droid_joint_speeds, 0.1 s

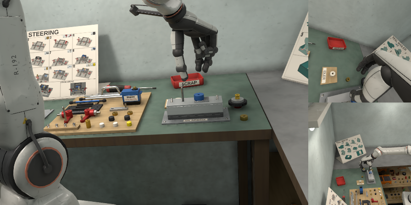R joints 22 -2 109 -14 40 -7, 595 -204 134, 2 -3 -100, 91 -41 3, 68, tips 21 22 177, 34 111 178, 9 111 178, -14 57 94, -30 55 84. Torso joints 409. Base. Camera -377 -433 400, 88 33 -34, 31 -94 -11

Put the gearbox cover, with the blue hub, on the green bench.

[0.28, -0.12, 0.03, 0.96, 0.34, -1.82, 0.51, 0.000, 0.000, 0.000, 0.000, 0.000, 0.000, 0.000, 0.000, 0.000, 0.000, 0.000, 0.000, 0.000, 0.000, 0.000, 0.000, 0.000, 0.000, 0.00]
